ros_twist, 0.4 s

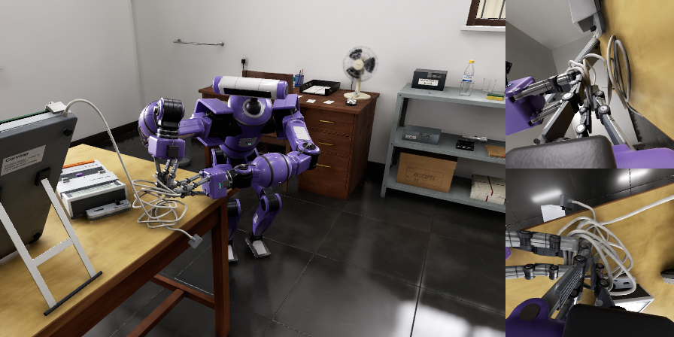R 752 -455 854, 19 -19 -96, 27 -94 23, 7. L 745 -412 838, 30 -95 4, 13 0 -99, 9. Camera 1815 -473 1376, -88 26 -40, 28 96 1

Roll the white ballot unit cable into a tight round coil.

right_twist: {linear: {x: -0.002, y: 0.000, z: 0.005}, angular: {x: 0.00, y: 0.00, z: 0.00}}
right_gripper: {position: 0.008}
left_twist: {linear: {x: 0.001, y: 0.000, z: -0.005}, angular: {x: 0.02, y: 0.00, z: 0.00}}
left_gripper: {position: 0.004}
